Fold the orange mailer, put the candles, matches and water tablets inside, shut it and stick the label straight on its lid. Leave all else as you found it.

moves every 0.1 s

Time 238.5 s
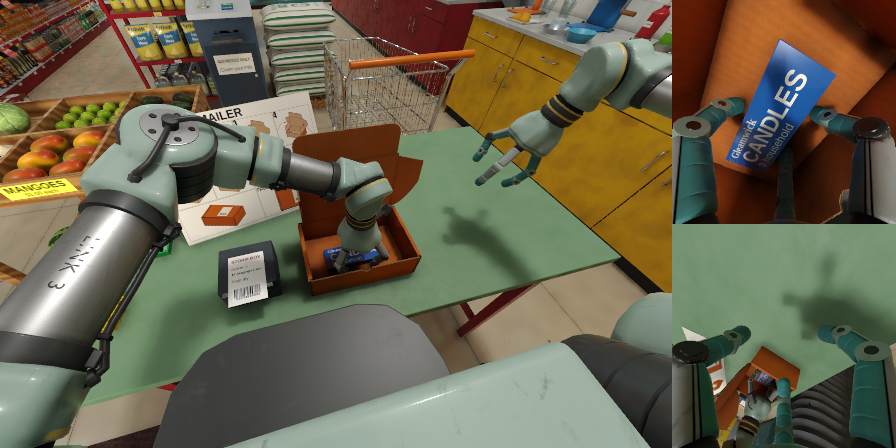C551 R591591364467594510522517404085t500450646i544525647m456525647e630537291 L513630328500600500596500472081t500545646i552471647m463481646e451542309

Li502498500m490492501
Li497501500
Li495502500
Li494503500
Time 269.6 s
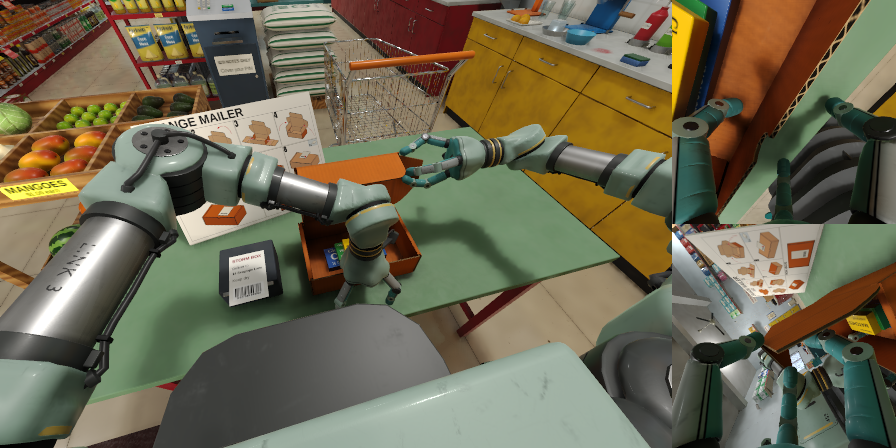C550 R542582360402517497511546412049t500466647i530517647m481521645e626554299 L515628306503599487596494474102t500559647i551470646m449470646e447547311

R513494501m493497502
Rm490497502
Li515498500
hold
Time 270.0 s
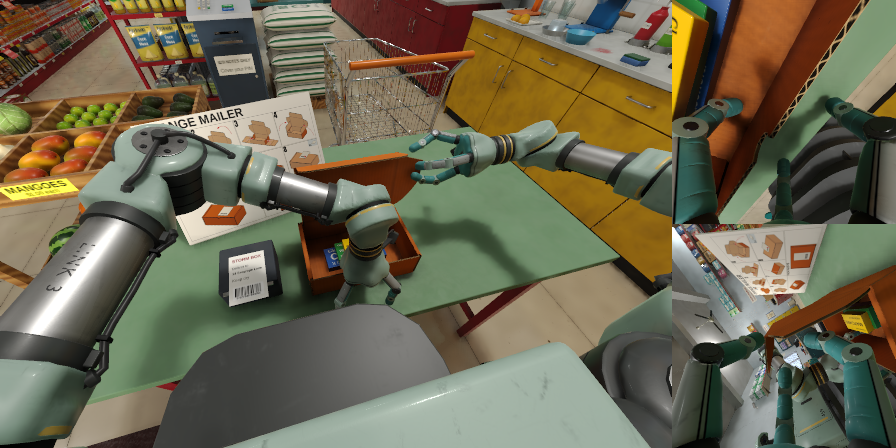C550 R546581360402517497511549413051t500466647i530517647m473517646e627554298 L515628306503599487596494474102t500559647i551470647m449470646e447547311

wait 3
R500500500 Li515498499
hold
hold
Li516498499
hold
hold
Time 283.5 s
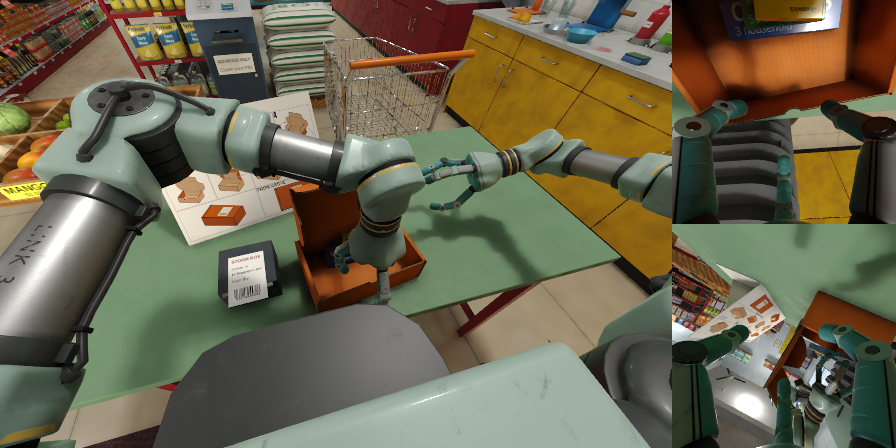C551 R559600363408540500500500400088t500448646i546526647m455526646e627554297 L518607305502600494572502569092t500554647i547473647m453473647e448534309

L503500499
hold
hold
hold
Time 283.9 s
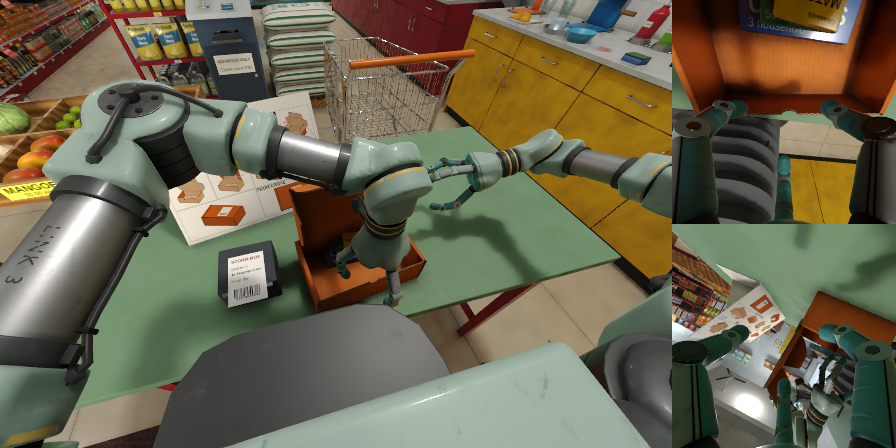C551 R559600363408540500500500400088t500448646i546526647m455526646e627554297 L519607305501600496562502579092t500554647i547473647m453473647e449535309

hold
hold
hold
R499498498
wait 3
L500518499
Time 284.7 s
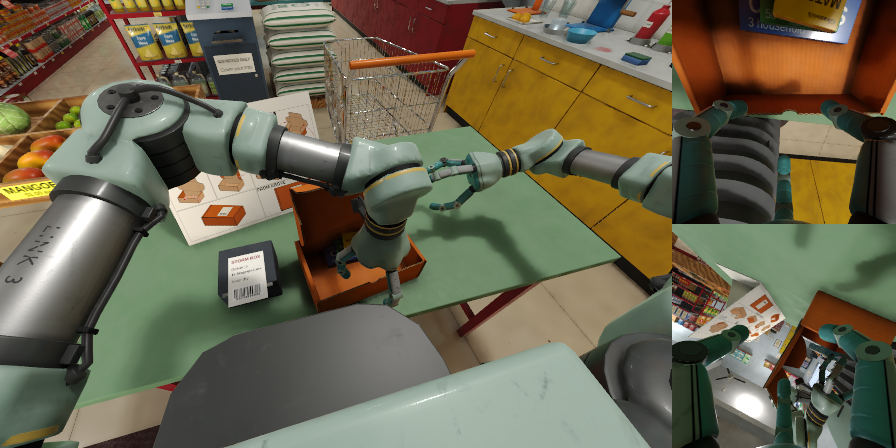C551 R559600363408540500500500400088t500448646i546526647m455526646e627554297 L519607305502600496562502578092t500554647i547473647m453473647e449535309

L500537499
L500551498
L499549499
L499537499
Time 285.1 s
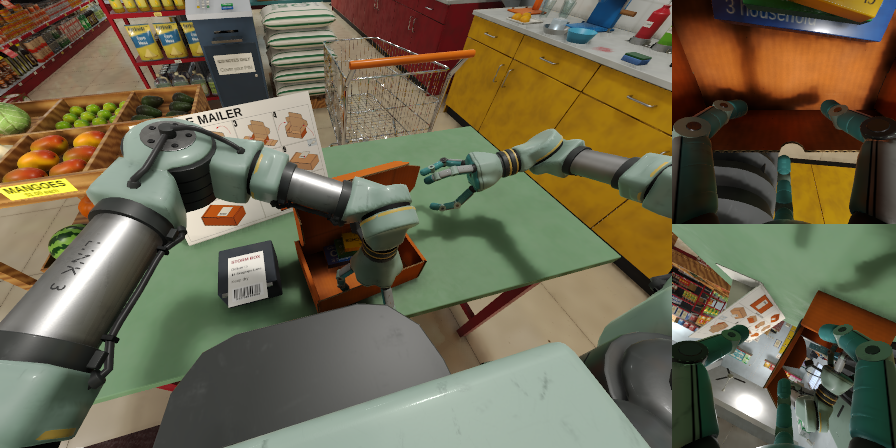C551 R559600363408540500500500400088t500448646i546526647m455526646e627554297 L519625305501600495562503578092t500554647i547473647m453473647e451545310

L499525499
L500516498
L499514499
L498510502501501500500
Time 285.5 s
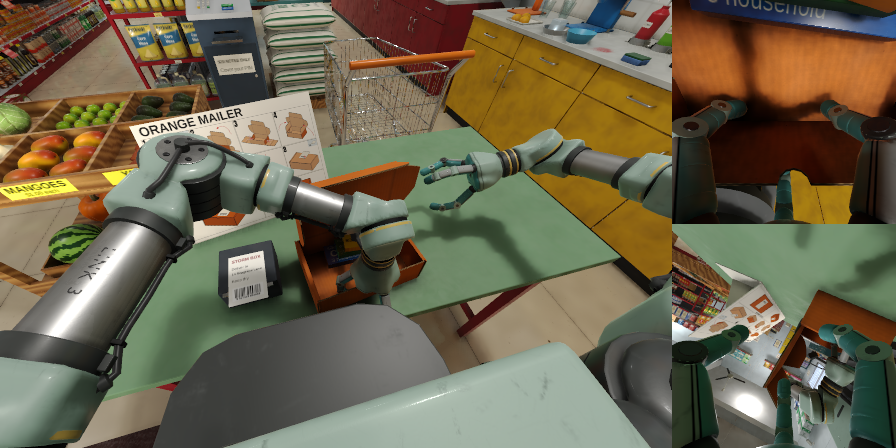C550 R559600363408540500500500400088t500448646i546526647m455526646e627554298 L520630305501600497562502578092t500554646i547472645m453473647e452550310

L497509507500503499500
L494509515499505499500i500501502
L492509522498507499500i501503502
L490509527498509499500
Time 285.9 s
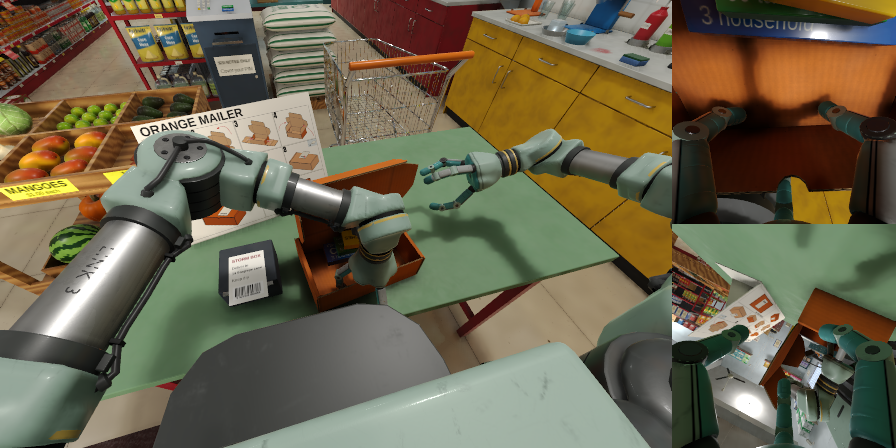C550 R559600364408540500500500400088t500448646i546526647m455526646e626554299 L518630311501600497567502574089t500551646i541467645m453473647e451549311

L490509527498509499500t500503501i506508503
L491509523499508499500t500504502i509509503
L493509517499506499500i511509503
L495509511t500505501i513509503
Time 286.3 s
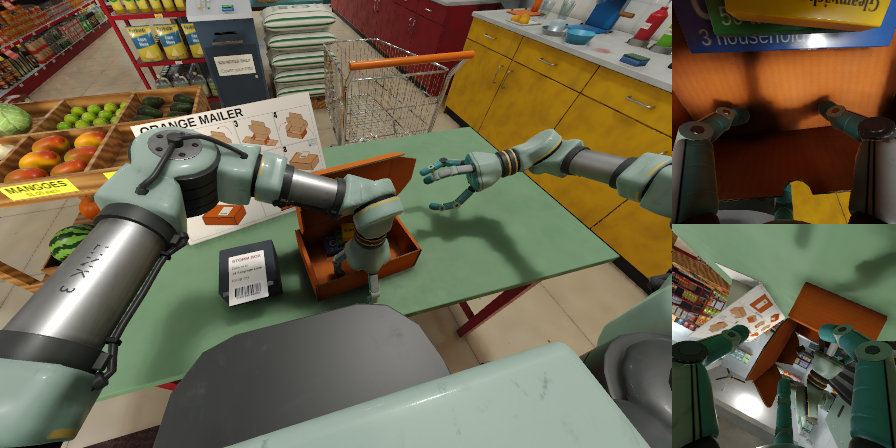C550 R559600364408540500500500400088t500448646i546526647m455526646e627554299 L517630318500600497574502567087t500552647i539470646m453473647e450548311

Li514508502
Li515508502
Lt500503500i515505501
Li515505501
R497498499500499500500 Li515505501
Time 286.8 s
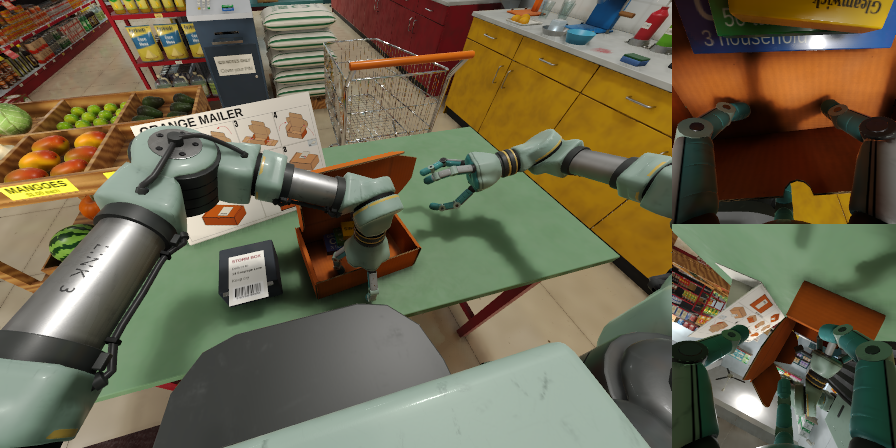C550 R559600364408540500500500400088t500448646i546526647m455526646e627554299 L516630318500600497574502568090t500555647i543474646m453473647e451548311

R485498499500492500500 Li515504501
R472497499500484499500 Lt500502500i515504501
R467498493500484499500 Li515503501
R472498486500489500500
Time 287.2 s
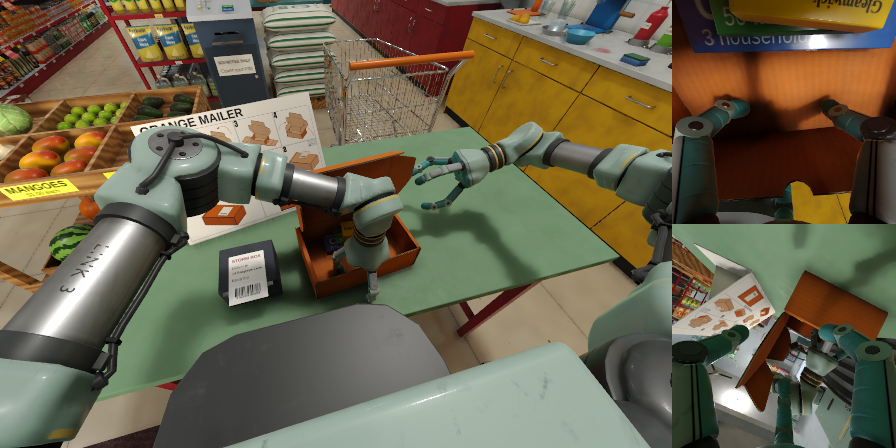C550 R551600362410541486515500401089t500448646i546526647m455526646e621554306 L516630318500600498574502568091t500555647i546475647m453473647e451548311

R486499479500494500500 Li515502501
R499498477500496500500 Lt500502500i515501500
R506499476500497500500
R505500476500497500500 Lt500501500i515500500
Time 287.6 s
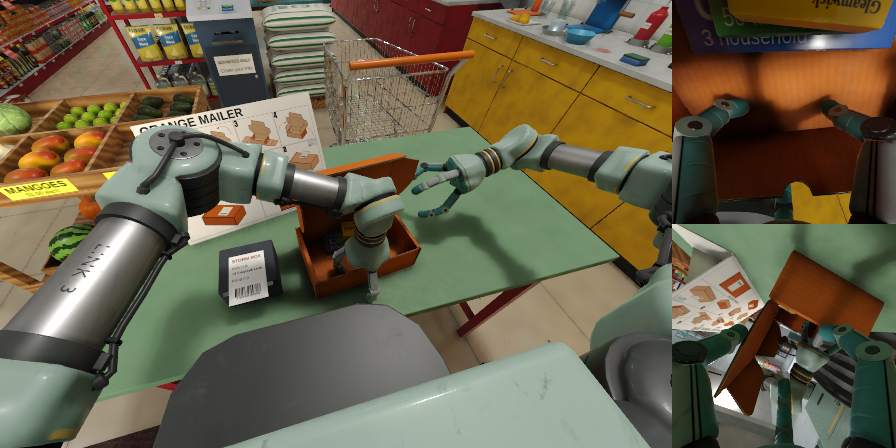C550 R549600354411541481521500402090t500446646i546526647m455526646e624554303 L516630318499600498574502568091t500554647i547475647m453473647e451548311

R500501476500497500500e509495489 Li514500500
R496501475500497500500t500503501e507496491 L497509500
R490501476499500500500t500504501 Li513500500
R484500478499503500500t500505501
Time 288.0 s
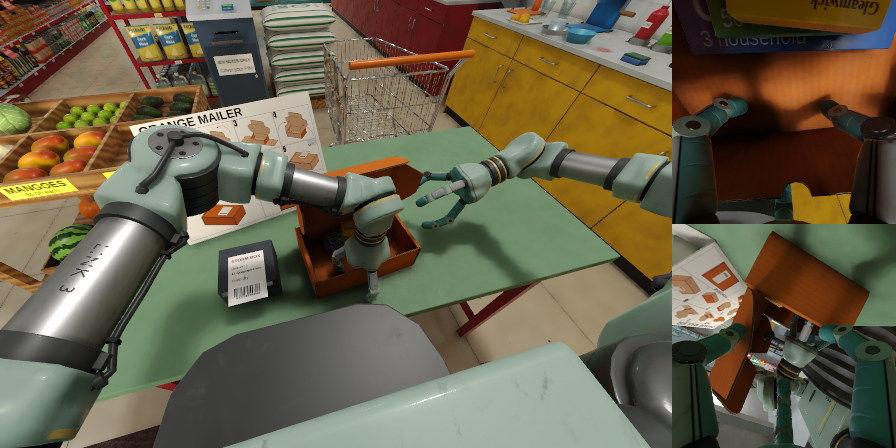C550 R548600346411541479523501403090t500445647i546526647m455526646e627553297 L516630318499600498574502568092t500554646i548475646m453473647e450548311

R479499482500506500500 Li512499500
R478498486500507500500t500504500
R484498491 Li511498501
R491498496
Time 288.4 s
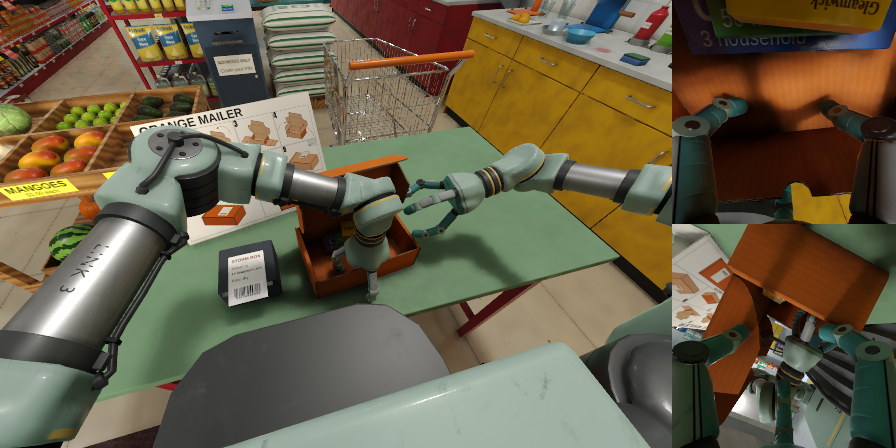C550 R542600341410541486515500401088t500448647i546526647m455526646e630553293 L516630318500600498574502568092t500554646i549475646m453473647e450548311

Lt500503500i510498501
R498498499500500500500
Li509497501
Rt500502499 Lt500503501
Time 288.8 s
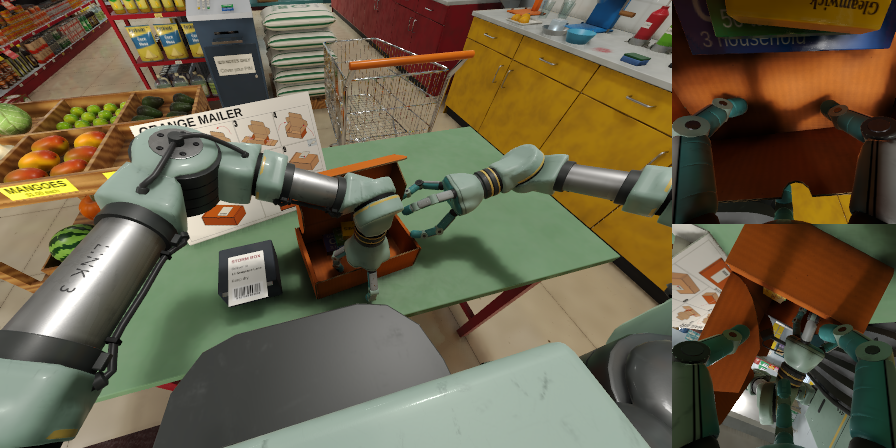C550 R541600340410541487515500401088t500448647i546526647m455526646e630553292 L516630318499600498574502567092t500554646i548474646m453473647e451548311

R497499499500500500500
R488498498500503500500
R478495498500507500500t500501500 Li508496502
R470493499500510500500
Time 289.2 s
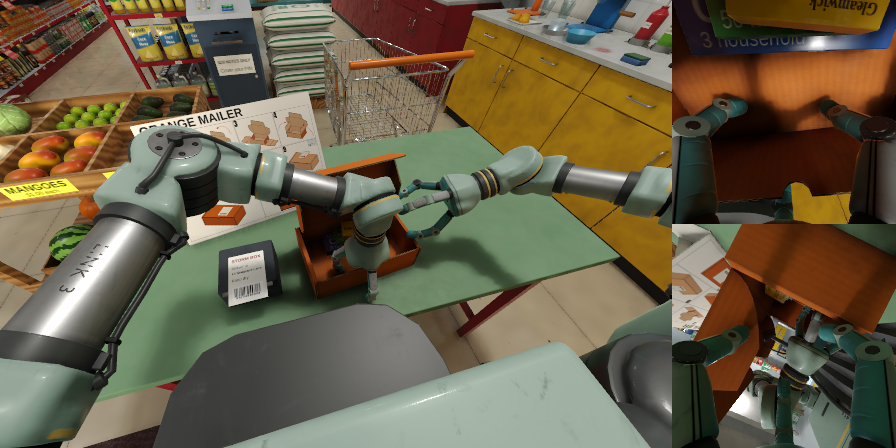C550 R538599340409541490511500401088t500448646i546526647m455526646e630553292 L516630318500600498574502567092t500553647i548474646m453473647e450548311

R468493502500510500500
R469495507500509500500 Li508496501
R471498512500507500500t500500501 Lt500502500i504497501
R476500514500506500500 Lt500497500i495501500m506503500
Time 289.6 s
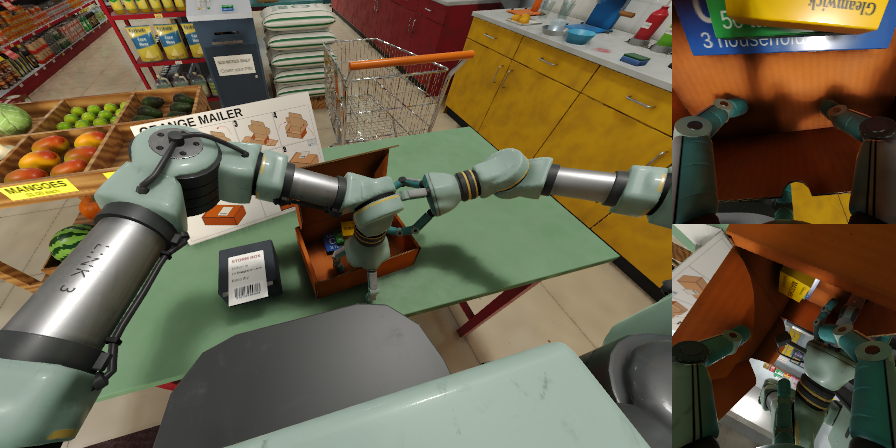C550 R527598343409541501498500400087t500450646i546526647m455526646e628553296 L516630319499600498574502567092t500553647i548474647m453473647e451548311

R480502513500505500500t500498501 Lt500493499i490504499m510506499
R485502511500504500500t500498500 Li490505500
R487502510500503500500t500497500 Lt500496500i493504500m502501499
R492501507 Lt500498500i496503501m497498500
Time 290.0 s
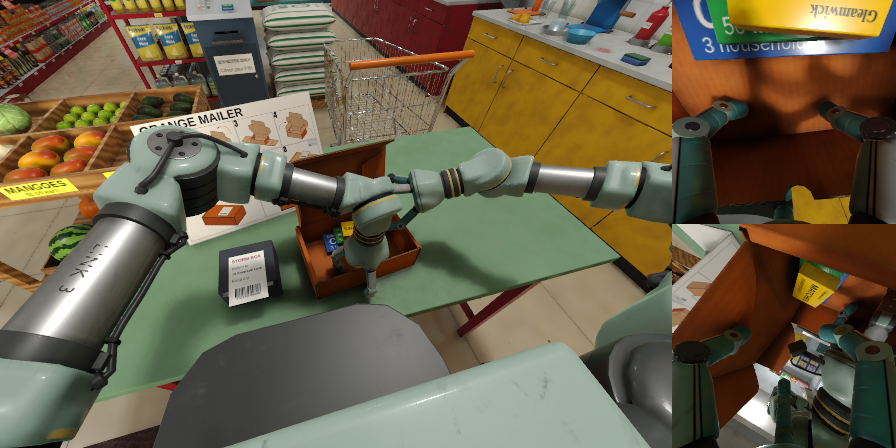C550 R521599347409541506493500400087t500450647i546526647m455526646e625553300 L516630319500600498574501567082t500551646i545473645m462478646e450548310

R495501504 Lt500500501i497502501m495497500
R498500502t500496500 Li498502502
R498501502 Lt500501500i499501501m497498500
R498501502t500495500 Lt500501500m497498500
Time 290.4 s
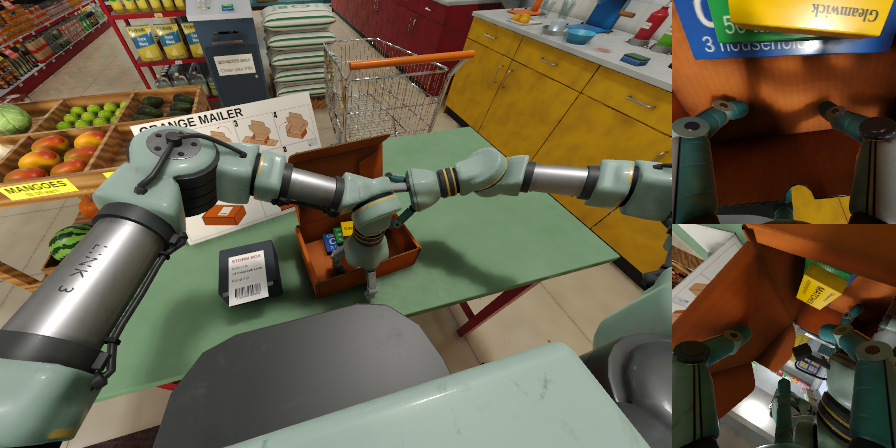C550 R520599348409541507492500400087t500450647i546526647m455526646e625553301 L516630319500600498574501567085t500551646i546474645m458476646e450548311

R498501502t500494500
Lt500501501i499500502
R498500501t500494500
Rt500494500 Li500500502
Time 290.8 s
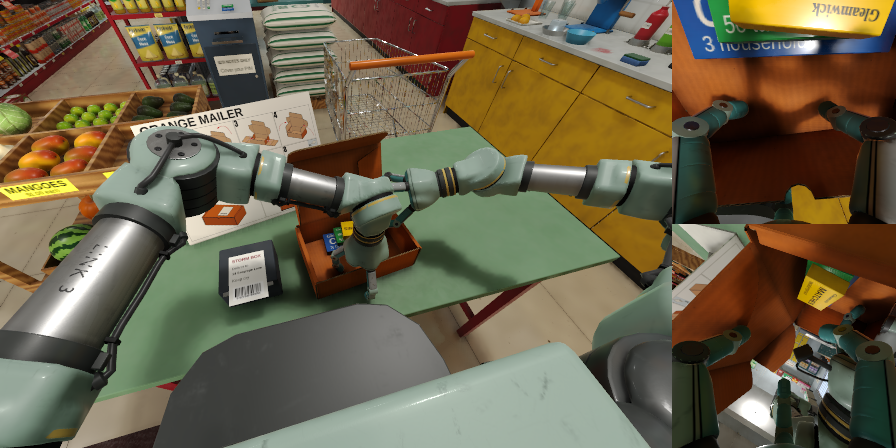C550 R520599349409541507492500400087t500449646i546526647m455526646e624554302 L516630319500600498574501567087t500551646i546474645m455474646e450548311

Rt500493500
Lt500502500m499500500
R501499499500499500500t500501500i496498500m504498500
R511497491500497500500t500504500i491495500m504497500
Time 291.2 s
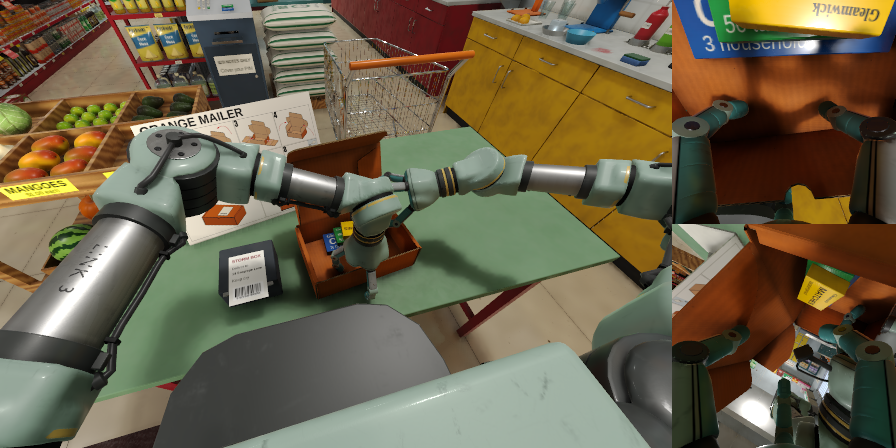C550 R520599349409541507492500400088t500449646i545526647m455526646e624554302 L516630319500600498574501567088t500551646i546474645m455474646e450548311

R522494483500494500500t500505500i495498500m504497500
R532493479500491500500t500505500i496498500m504497500
R536493480500489500500t500504500i497498500m504498500 L499507497
R539496486500488500500t500501500i498499500m501499500 L499499497
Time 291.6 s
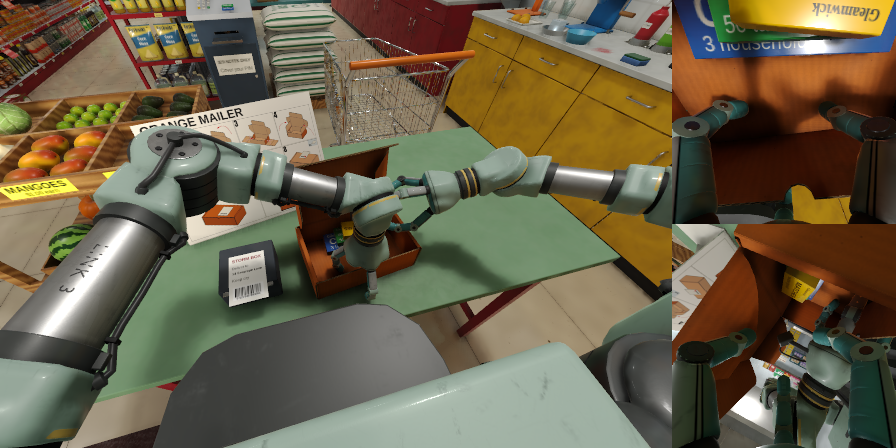C550 R530597342409540499502500400073t500457646i538522647m461522646e630553294 L516630319500600498574501567088t500552646i546474645m455474646e450548311

R540497491500488500500t500506499i491495498m508495499 L499487497
R542497497500488500500t500512498i484491496m516491497 L499470498
R539492500501490500500t500515497i482489495m519490495 L499452498499500499500t500501500i501499500m499499500
R526474503505492504500t500495501i506503501m495503501 L497439497e494463497
